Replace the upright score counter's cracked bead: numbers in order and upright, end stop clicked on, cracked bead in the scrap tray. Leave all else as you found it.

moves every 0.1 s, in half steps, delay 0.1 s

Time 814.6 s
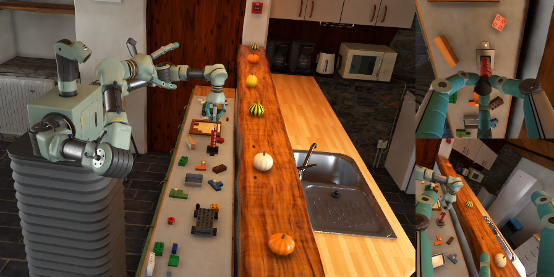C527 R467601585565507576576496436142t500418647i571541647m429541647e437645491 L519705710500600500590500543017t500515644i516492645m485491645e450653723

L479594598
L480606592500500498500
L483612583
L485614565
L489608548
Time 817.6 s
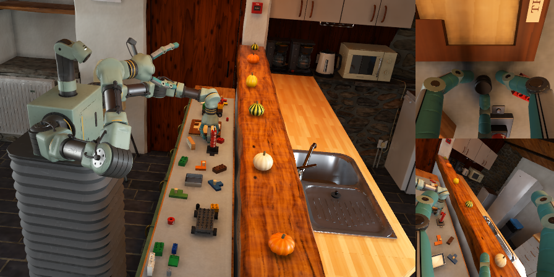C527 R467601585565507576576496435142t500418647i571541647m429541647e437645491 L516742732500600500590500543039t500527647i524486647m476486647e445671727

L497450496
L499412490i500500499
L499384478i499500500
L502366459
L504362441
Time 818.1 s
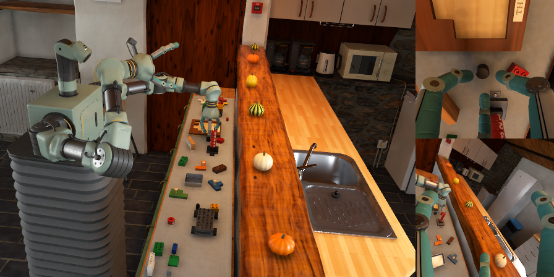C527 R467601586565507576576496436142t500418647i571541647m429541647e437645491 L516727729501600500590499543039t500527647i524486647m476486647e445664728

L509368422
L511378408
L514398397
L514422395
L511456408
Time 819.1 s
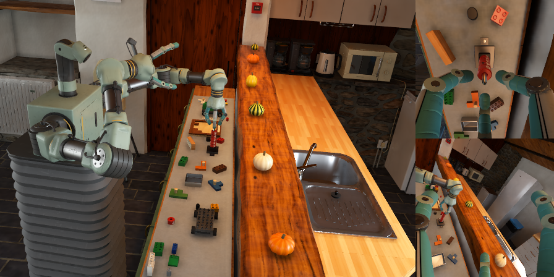C527 R467601585565507576576496436142t500418647i571541647m429541647e437645491 L520710703500600500590500543039t500527647i524486647m476486647e451657721

L498552498
hold
hold
hold
hold
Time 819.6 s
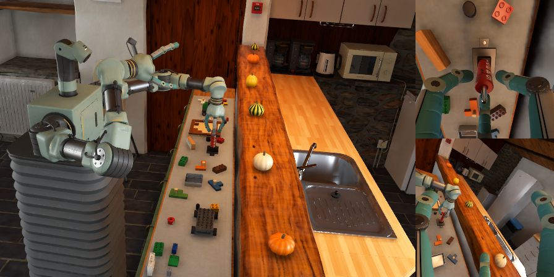C527 R467601585565507576576496436142t500418647i571541647m429541647e437645491 L520717703501600500590500543039t500527647i524486647m476486647e451660722

hold
Lt500495500i496503500m504502500
Li495503500m505503500
Lt500495500i495503500
Lt500495500i495503500m505503500
Lt500497499i496503498m504502498
Lt500493497i491505496m509505496
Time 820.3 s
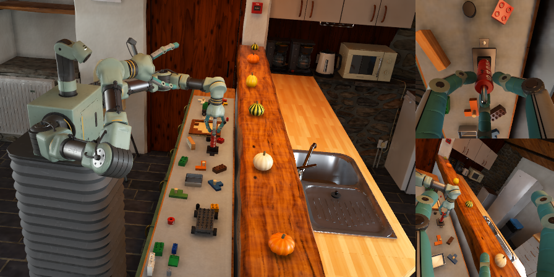C527 R467601585565507576576496435142t500418647i571541647m429541647e437645491 L520717703501600500590500543026t500520647i518489647m481489647e451660722

L495492497t500499500i499501500m502501500
L496474499t500497500i496502499m504502499
L496450499t500493498i491505496m509505497
L496430499t500489495i485508492m513508493
L493420495t500492496i489506494m510506494
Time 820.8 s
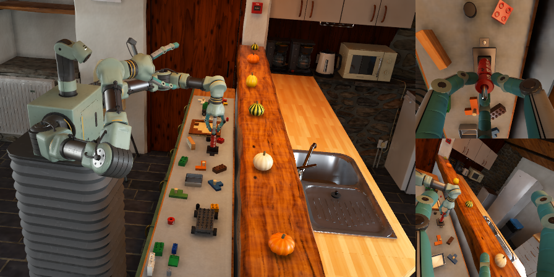C527 R467601585565507576576496436142t500418647i571541647m429541647e437645491 L520714703501600500590500543022t500519647i517490647m483490647e451658722

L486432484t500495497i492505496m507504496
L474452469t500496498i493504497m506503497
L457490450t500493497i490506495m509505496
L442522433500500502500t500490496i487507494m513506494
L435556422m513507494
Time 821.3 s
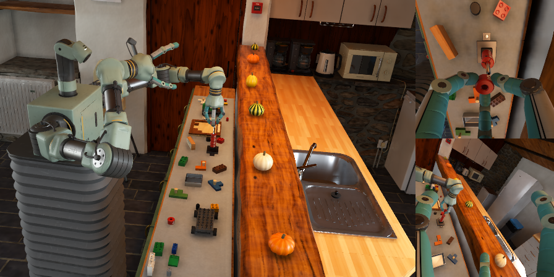C527 R467601585565507576576496436142t500418647i571541647m429541647e437645491 L517705698501600500590499543022t500519646i516491646m483491646e449655723

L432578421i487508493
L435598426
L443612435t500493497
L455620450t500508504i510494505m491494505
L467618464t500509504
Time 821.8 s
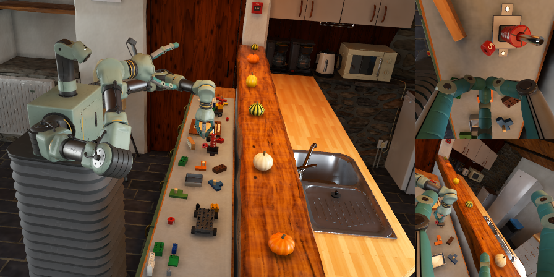C527 R467601585565507576576496436142t500418647i571541647m429541647e437645491 L505722685500600500590500543001t500510643i507497641m493497641e447665726

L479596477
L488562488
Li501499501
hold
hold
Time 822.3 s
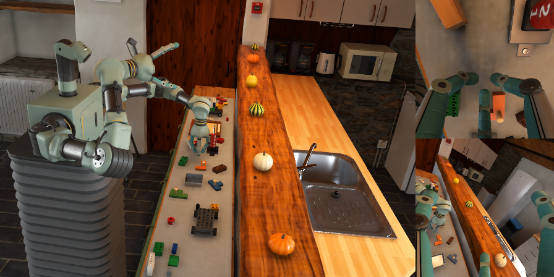C527 R467601585565507576576496435142t500418647i571541647m429541647e437645491 L502737681500600500590500543022t500519647i517490647m484490646e447671725

hold
L498474498t500507500i506497500m494497500
L500448502t500509500i507496500m492496500
L508412511
L517388522
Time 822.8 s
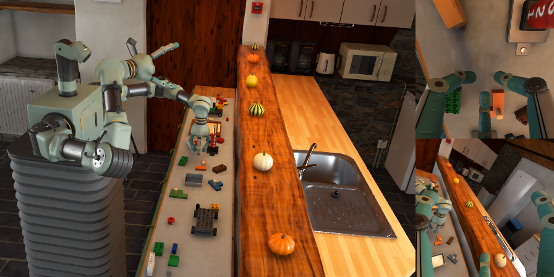C527 R467601585565507576576496436142t500418647i571541647m429541647e437645491 L502733681500600500590500543034t500526647i521488647m478488646e447670725

L532374540
L544372554
L556382569
L563394578
L563420578
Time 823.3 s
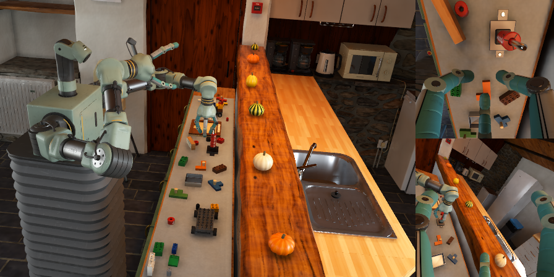C527 R467601585565507576576496435142t500418647i571541647m429541647e437645491 L511709692500600500590500543039t500528647i523486647m476486647e449657724

L556450571
L542490555
L527526537
L515558520
L505578509
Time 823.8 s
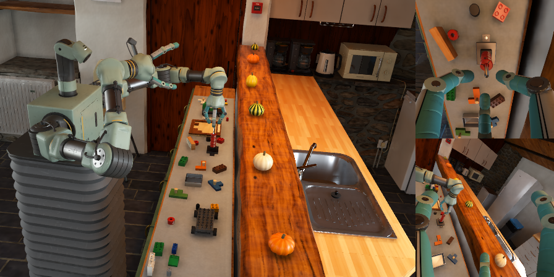C527 R467601585565507576576496435142t500418647i571541647m429541647e437645491 L520707703499600500590501543039t500528647i523486647m476486647e452655721

L500584502
L498578498
L495554497
hold
L496510499
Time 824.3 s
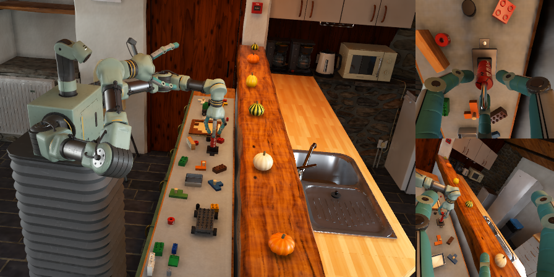C527 R467601585565507576576496436142t500418647i571541647m429541647e437645491 L520721703500600500590501543039t500528647i523486647m476486647e452662721

hold
hold
hold
Lt500496500i496502500m504502500
Lt500495500i495503500
Lt500495500i495503500m504502500
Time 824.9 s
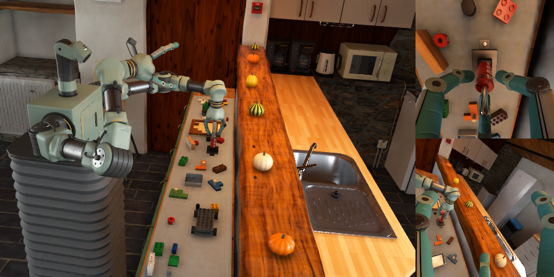C527 R467601585565507576576496435142t500418647i571541647m429541647e437645491 L520721703500600500590500543033t500525647i521488647m478488647e452662721

Lt500495500i496503500m504502500
Lt500498500i499501500m502501500
Lt500496499i494503498m505503498
Lt500498500i498500500m503502500
Lt500497499i495503498m504503498
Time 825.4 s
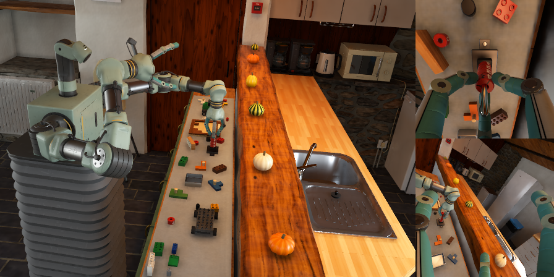C527 R467601585565507576576496436142t500418647i571541647m429541647e437645491 L520721703500600500590500543024t500520646i517490647m482490646e452662721

Lt500493497i490506495m509505496
Lt500491496i488507493m511506494
L498492498t500493497i491505495m509505496
L498472498
L498448498
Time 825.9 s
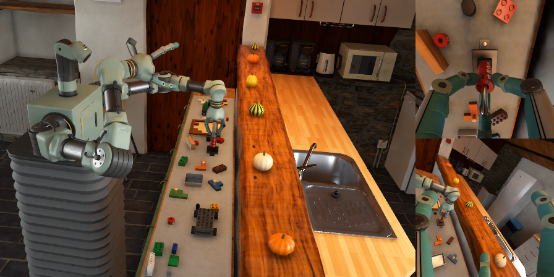C527 R467601585565507576576496436142t500418647i571541647m429541647e437645491 L520721703500600500590500543022t500519646i516491646m483490646e452662721

L498424498i491506496m509505496
L497410496
L495402493500502498500t500493497i490506495m510505495
L492402485t500492497i489507495m511506495
L485412464499504496500i489507494
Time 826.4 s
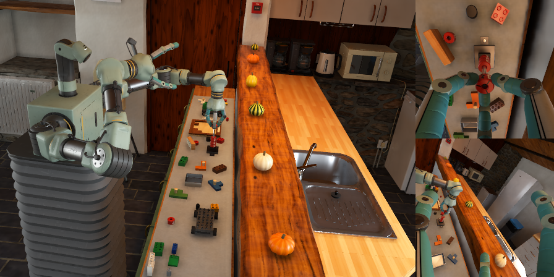C527 R467601585565507576576496436142t500418647i571541647m429541647e437645491 L520705703501600500590500543022t500519646i516491646m483490646e452654721

L479426438499506494500t500491496i488507494
L469450411499506492500m511507495
L464474388499508492500i487507494
L458498375499506494500m512507494
L455516365499508494500
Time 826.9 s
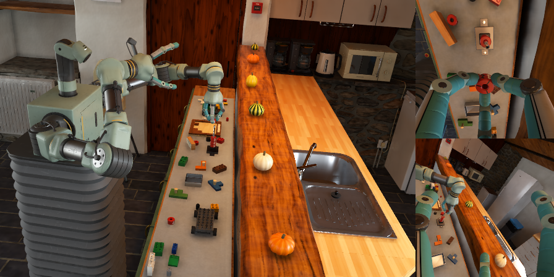C527 R467601585565507576576496436142t500418647i571541647m429541647e437645491 L516697687505600499592496539022t500519646i516491646m483490646e452651721

L455530363499506494500
L455538363497508492500
L455546365497508492500
L455552367497508492500
L455558369497506494500
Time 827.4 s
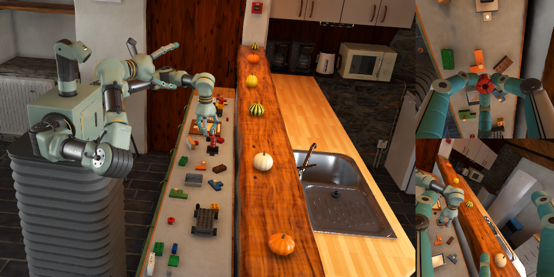C527 R467601585565507576576496435142t500418647i571541647m429541647e437645491 L508704661510600498593492535022t500519646i516491646m483490646e457657715

L458564371497506494500
L458568373497506494500
L459572377497508492500
L462576384497508492500
L465580394497508492500
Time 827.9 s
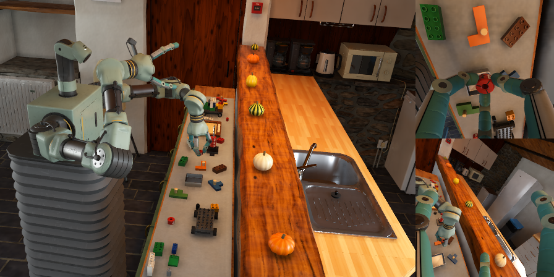C527 R467601585565507576576496435142t500418647i571541647m429541647e437645491 L501718637514599497594488531022t500519646i516491646m483490646e465666703

L470576415497506494500i488508493
L477566439497506494500
L485544464
L492524483500502498500
hold
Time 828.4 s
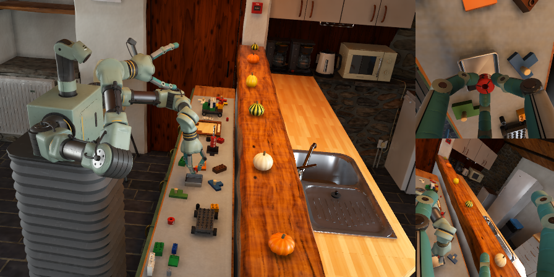C527 R467601585565507576576496435142t500418647i571541647m429541647e437645491 L497729625517598495595485528021t500519646i516491646m483490646e468675696

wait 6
L498496502
hold
hold
hold
L501512504
L503526506
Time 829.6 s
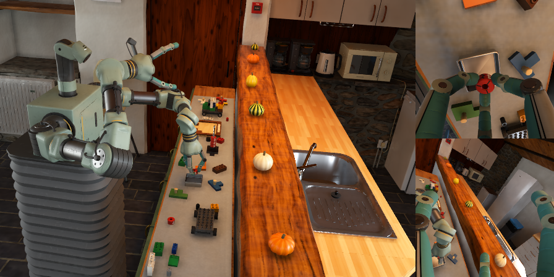C527 R467601585565507576576496435142t500418647i571541647m429541647e437645491 L497730625517598495595485527021t500519646i516491646m483490646e468675695

L503536508
L503540506
L501538504
L498536502
L498524500
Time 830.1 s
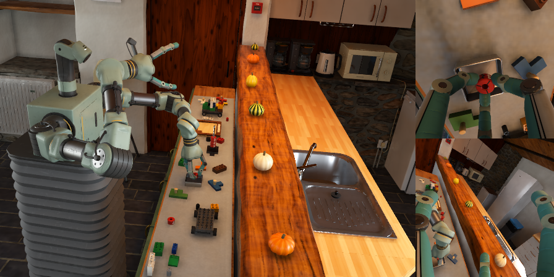C527 R467601585565507576576496435142t500418647i571541647m429541647e437645491 L498737626517598495595485527021t500519646i516491646m483490646e467679696

hold
hold
hold
hold
hold
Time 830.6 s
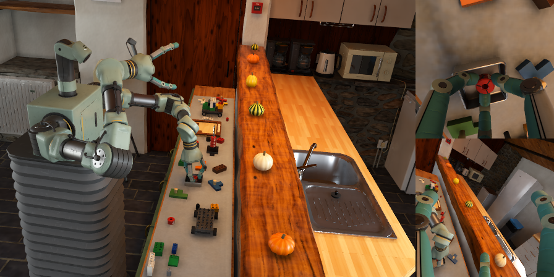C527 R467601585565507576576496436142t500418647i571541647m429541647e437645491 L498740626517598495595485527021t500519646i516491646m483490646e467681696

Lt500495498i494504497m507503497
Lt500501500i499500500m501500500
Lt500502500i501499500m499499500
Lt500503500i502499500m497499500
Lt500503500i503498500m497498500
Lt500507500i508496500m493496500
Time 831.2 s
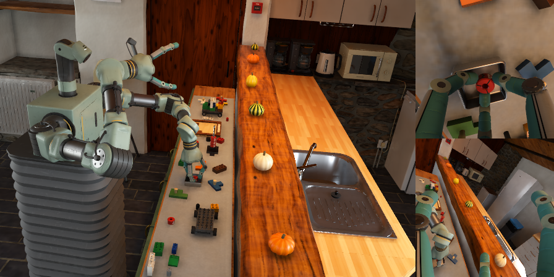C527 R467601585565507576576496436142t500418647i571541647m429541647e437645491 L498740626517598495595485527027t500523646i518490646m481489646e467681696

Li509495500m492495500
Lt500506501i510494501m491495501
Lt500507501i511493501m490495501
Lt500508502i511493502m490495502
Lt500508502i510493502m491495502
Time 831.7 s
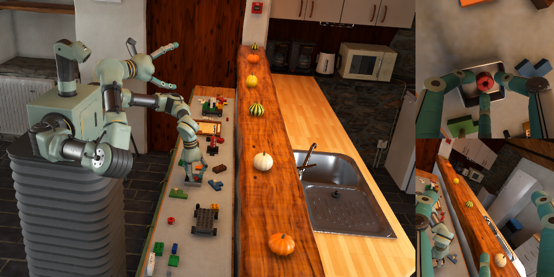C527 R466601585565507576576496436142t500418647i571541647m429541647e437645491 L498739626517598495595485528035t500525645i522488645m477487645e467680696

L498502500t500508502i509494502m492495503
L498492500t500508502i508494502m492495503
L497472496t500503501i502498501m497498501
L494454485500498502500t500497500i495503499m504502499
L489444463501496504500t500491498i487508496m512507496
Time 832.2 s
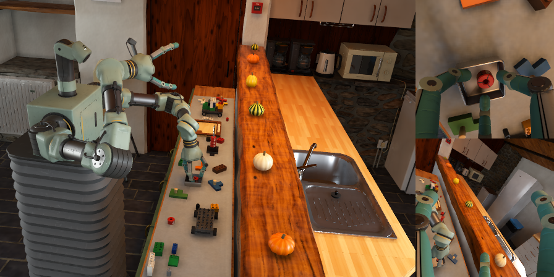C527 R467601585565507576576496435142t500418647i571541647m429541647e437645491 L498736625516599495595486528043t500528646i526485646m473485646e467678695

L479444434501494506500t500489497i486508495m514508495
L470450403501492506500t500505501i504498501m497498501
L465458378501492508500m492495503
L461466362501492508500i509495504
L460474356501492508500t500503501
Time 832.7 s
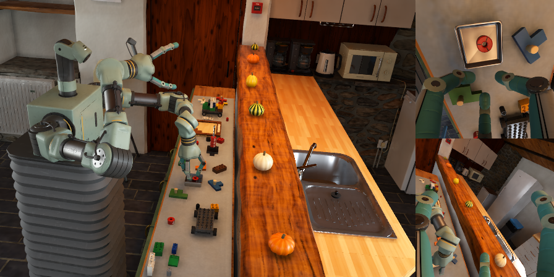C527 R467601585565507576576496435142t500418647i571541647m429541647e437645491 L493727608512599497594490532040t500528646i524486646m476486646e474673679

L457482354503492508500
L458490354501492508500e509506349
L458494354501492508500
L458500354501492508500
L458508354501492508500
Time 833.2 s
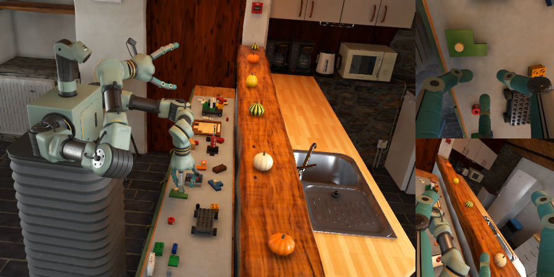C527 R467601585565507576576496435142t500418647i571541647m429541647e437645491 L486725580507600499593494537042t500529647i525486647m475485646e476673650

L458518360501492508500
L462528372501492508500
L467538396501492506500
L475544425501492506500
L483540454
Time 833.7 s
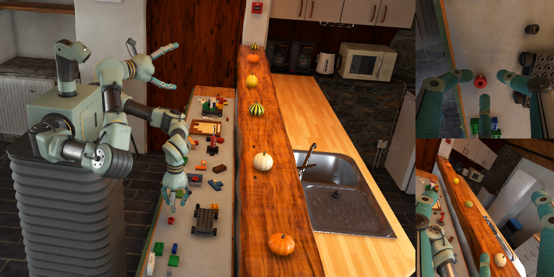C527 R467601584565507576576496435142t500418647i571541647m429541647e437645491 L479731556501600501591499542042t500529647i525486647m475485646e470676626

L491526477
hold
hold
hold
hold
L494516499t500495500i496502500m503502501
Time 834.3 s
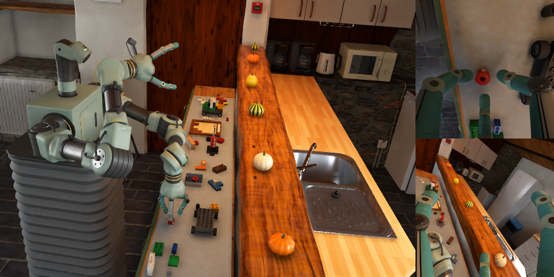C527 R467601585565507576576496435142t500418647i571541647m429541647e437645491 L478735553500600500590499543042t500529647i525486647m475485646e468678622

L492532497i495503500m509505501
L492540497t500495500i495503500
L494534499t500495500i495503500m505503500
L496522501t500495500i495503500m503502499
Lt500497499i495503498m505503498
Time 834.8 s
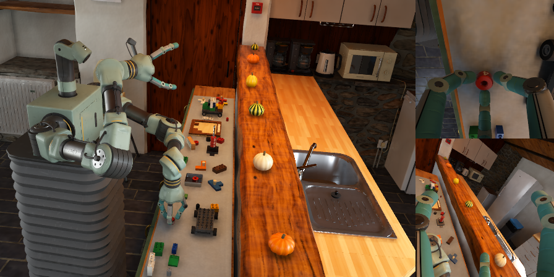C527 R467601585565507576576496435142t500418647i571541647m429541647e437645491 L477741552500600500590499543027t500522647i519489647m482490647e467682622

Lt500498500i498501500m501501500
Lt500496498i495503497m506503497
Lt500492497i490505495m511506495
L499496504t500489495i486508493m514508492
L499480504m514508493
L501462508i487507494
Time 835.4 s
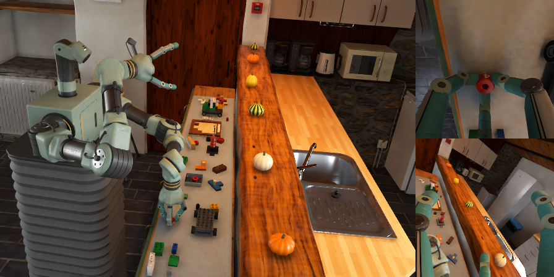C527 R467601585565507576576496436142t500418647i571541647m429541647e437645491 L477742552500600500590499543021t500519646i516491646m484491646e467682622

L506440525498502500500
L511426551500504500500
L520422582500508500500
L527424605500510500500
L531432623500510502500
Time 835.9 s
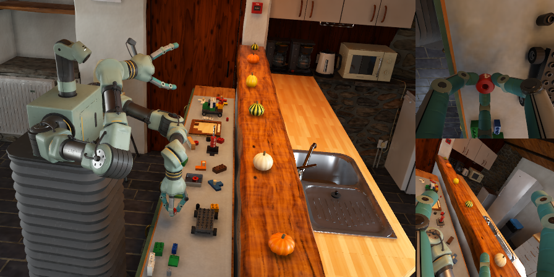C527 R467601584565507576576496436142t500418647i571541647m429541647e437645492 L479731559501600500591499541021t500519646i516491646m484491646e472674632

L535438634500510502500
L536444640500510502500
L538448642500510500500
L538452644500510500500
L536456644500510500500
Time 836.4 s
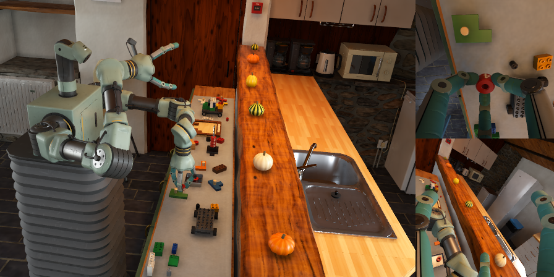C527 R467601585565507576576496436142t500418647i571541647m429541647e437645491 L487720585500600500594500535021t500519646i516491646m484491646e477667657

L537458646500510500500
L537460646500510500500e485472625
L539462646502510500500e478476620
L539464646502512502500e472476615
L539466646500510500500e465472614
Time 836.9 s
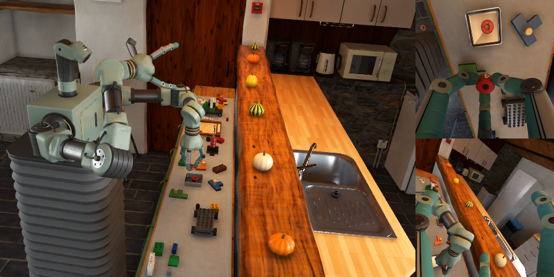C527 R467601585565507576576496436142t500418647i571541647m429541647e437645491 L494712612500600500596500528021t500519646i516491646m484491646e474661682

L539468646500510500500i487505494m513509493e461472608
L539470646500510500500
L539470646500510500500
L539472646500510500500
L539472646500510500500
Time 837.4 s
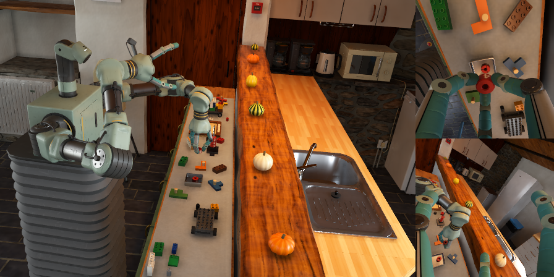C527 R467601585565507576576496435142t500418647i571541647m429541647e437645491 L502707640500600499598500521021t500519646i516491646m484491646e465656702

L539476646502510500500
L539476646502510500500
L539480648502510500500
L539482648500510500500
L539484648500512500500
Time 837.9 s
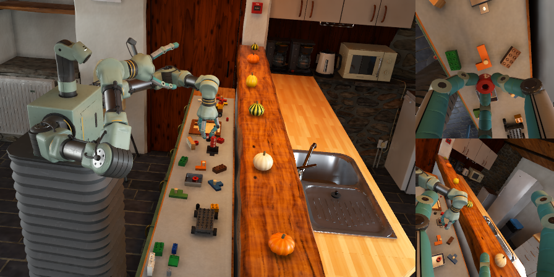C527 R467601585565507576576496436142t500418647i571541647m429541647e437645491 L510703668500600500599500515021t500519646i516491646m484491646e456652715

L539488646500512500500i488506494m514508493
L535494638502510498500
L532500627502510498500
L527510603502510498500
L519516580
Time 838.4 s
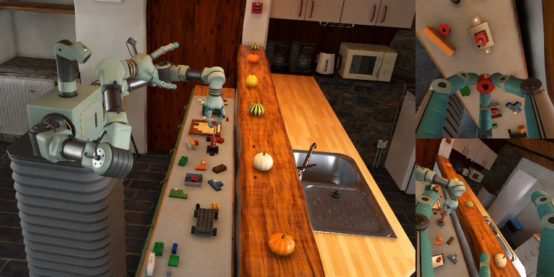C527 R467601585565507576576496436142t500418647i571541647m429541647e437645491 L517702693500600499600500509021t500519646i516491646m484491646e452650720

L511514551502506500500
L504508526
hold
hold
hold
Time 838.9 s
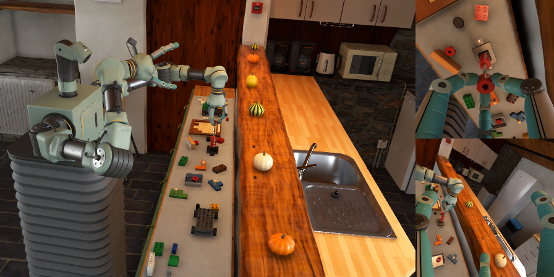C527 R467601585565507576576496436142t500418647i571541647m429541647e437645491 L520704703500600500600500505021t500519646i516491646m484491646e452651720

hold
hold
hold
L497496496
L497496494
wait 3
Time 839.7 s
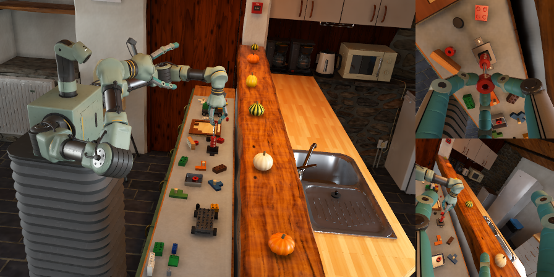C527 R467601585565507576576496436142t500418647i571541647m429541647e437645491 L520704703500600500600500505021t500519646i516491646m484491646e452651720

hold
L496504499m515507493
L494512499
L494524499
L496534499
L496550499
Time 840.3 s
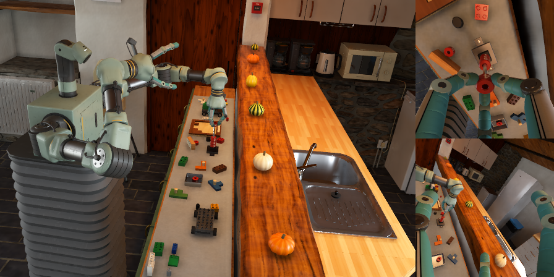C527 R467601585565507576576496436142t500418647i571541647m429541647e437645491 L520708703500600500600500505021t500519646i516491646m484491646e451653721

L496564499
L496572499
L496568499
L496548499
L498526498
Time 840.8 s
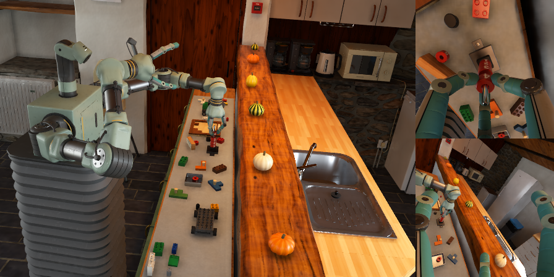C527 R467601585565507576576496436142t500418647i571541647m429541647e437645491 L520720703500600500600500505021t500519646i516491646m484491646e451659721

hold
hold
hold
Lt500493497i491505496m511507494
L496496499t500497499i497502499m504502498
L496494499t500501500i501500500m499500500
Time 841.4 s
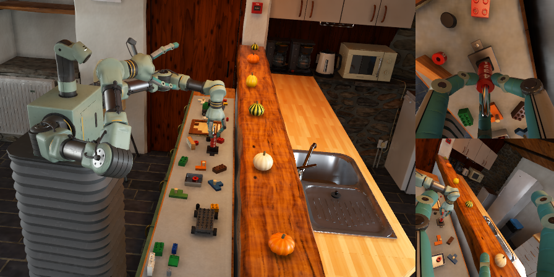C527 R467601585565507576576496435142t500418647i571541647m429541647e437645491 L520722703500600500600500505022t500519646i517491646m484491646e452660721

L496490499t500502500i502499500m498499500
L498470498t500503500i502498500m497498500
L498446498t500504500i503498500m497498500
L498420498t500504500i504497500m496497500
L496410499500498500500
